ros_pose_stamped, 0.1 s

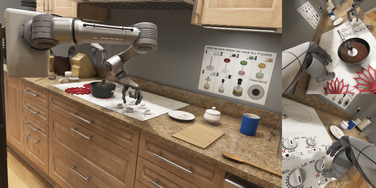R 559 -113 59, 1 0 -100, 86 -51 0, 50, tips 13 18 134, 26 84 135, 7 84 135, -11 43 71. L 532 366 207, 0 0 -100, -70 71 0, 32, tips 15 -27 134, 25 -75 135, 7 -75 135, -12 -75 132. Base. Camera -51 -1194 424, 51 82 -25, 86 -50 10
right_pose: {position: {x: 0.5592, y: -0.1127, z: 0.0591}, orientation: {x: 0.870, y: 0.494, z: 0.003, w: 0.001}}
right_gripper: {position: 0.0499}
right_thumb: {thumb_x: 0.0133, thumb_y: 0.0180, thumb_z: 0.1337}
right_index: {index_x: 0.0258, index_y: 0.0838, index_z: 0.1354}
right_middle: {middle_x: 0.0070, middle_y: 0.0842, middle_z: 0.1350}
right_ring: {ring_x: -0.0106, ring_y: 0.0434, ring_z: 0.0709}
left_pose: {position: {x: 0.5316, y: 0.3658, z: 0.2072}, orientation: {x: -0.380, y: 0.925, z: 0.000, w: 0.002}}
left_gripper: {position: 0.0317}
left_thumb: {thumb_x: 0.0147, thumb_y: -0.0270, thumb_z: 0.1343}
left_index: {index_x: 0.0245, index_y: -0.0751, index_z: 0.1352}
left_middle: {middle_x: 0.0068, middle_y: -0.0746, middle_z: 0.1352}
left_ring: {ring_x: -0.0116, ring_y: -0.0754, ring_z: 0.1317}
base: {forward: 0.0000, left: 0.0000, turn_left: 0.000}

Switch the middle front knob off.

right_pose: {position: {x: 0.5597, y: -0.1124, z: 0.0392}, orientation: {x: 0.871, y: 0.491, z: 0.002, w: 0.001}}
right_thumb: {thumb_x: 0.0130, thumb_y: 0.0176, thumb_z: 0.1337}
right_index: {index_x: 0.0258, index_y: 0.0834, index_z: 0.1354}
right_ring: {ring_x: -0.0106, ring_y: 0.0434, ring_z: 0.0710}
left_pose: {position: {x: 0.5318, y: 0.3657, z: 0.2071}, orientation: {x: -0.380, y: 0.925, z: 0.000, w: 0.001}}
left_gripper: {position: 0.0319}
left_thumb: {thumb_x: 0.0144, thumb_y: -0.0268, thumb_z: 0.1343}
base: {forward: 0.0000, left: 0.0002, turn_left: 0.000}
